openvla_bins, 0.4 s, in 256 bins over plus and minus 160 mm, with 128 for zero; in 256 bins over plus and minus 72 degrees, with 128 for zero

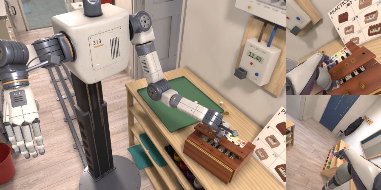R -283 108 639, 0 79 61, 37 57 -73, 96, tips 15 -12 123, 21 106 124, 4 106 125, -13 107 122, -28 104 102. L 386 216 1189, 1 78 63, -72 44 -54, 43, tips 15 -16 124, 24 -74 125, 6 -74 126, -10 -42 56, -22 -42 51. Base. Camera 1056, 0 -79 -61

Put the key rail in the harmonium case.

128 128 128 128 128 128 255 128 128 128 128 128 128 128 128 128 128 128 128 128 128 128 128 132 130 128 128 130 75 128 128 128 128 128 128 128 128 128 128 128 128 128 128 128 128 128 128
